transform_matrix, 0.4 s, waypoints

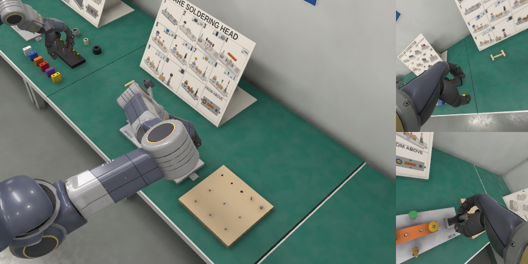R 545 -106 95, 0 0 -100, 75 -66 0, 31, tips 15 24 124, 23 69 125, 7 70 125, -10 40 66, -21 39 59. L 481 399 193, 0 -1 -100, -97 -26 1, 48, tips 15 -15 124, 24 -78 125, 6 -78 125, -10 -40 66, -21 -39 60. Base. Camera 11 -756 1097, 45 49 -74, 73 -68 0
right matrix: 0.664 0.748 -0.004 0.545 0.748 -0.664 0.001 -0.106 -0.002 -0.003 -1.000 0.095; gripper: 0.031; thumb: 0.015 0.024 0.124; index: 0.023 0.069 0.125; middle: 0.007 0.070 0.125; ring: -0.010 0.040 0.066; little: -0.021 0.039 0.059
left matrix: 0.256 -0.967 -0.004 0.481 -0.967 -0.256 -0.006 0.399 0.005 0.006 -1.000 0.193; gripper: 0.048; thumb: 0.015 -0.015 0.124; index: 0.024 -0.078 0.125; middle: 0.006 -0.078 0.125; ring: -0.010 -0.040 0.066; little: -0.021 -0.039 0.060
base: 0.000 0.000 0.000

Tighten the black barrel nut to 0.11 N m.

right matrix: -0.066 0.998 -0.008 0.545 0.998 0.066 0.001 -0.106 0.001 -0.008 -1.000 0.095; index: 0.023 0.070 0.126; little: -0.021 0.039 0.058
left matrix: 0.256 -0.967 -0.004 0.481 -0.967 -0.256 -0.005 0.399 0.004 0.006 -1.000 0.193; gripper: 0.049
